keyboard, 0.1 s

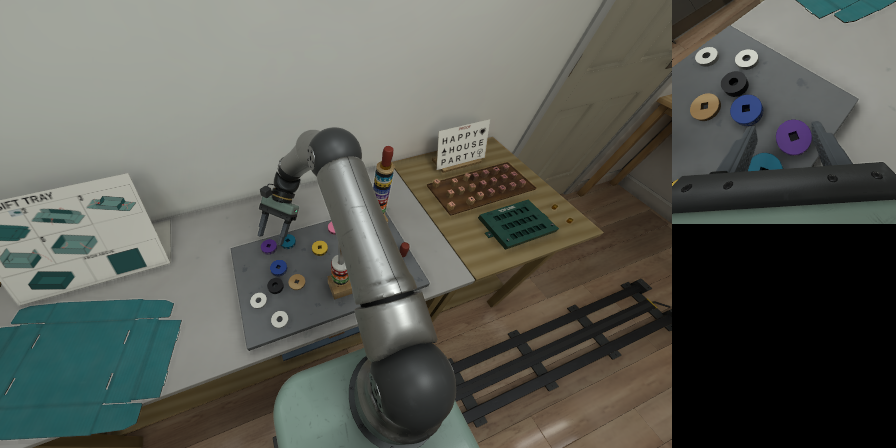R -205 737 523, -31 72 -62, -89 1 45, 64. Base. Head -19 52. Camera 818, 0 79 61, 100 0 0

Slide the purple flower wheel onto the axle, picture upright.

> a1 f1 w1
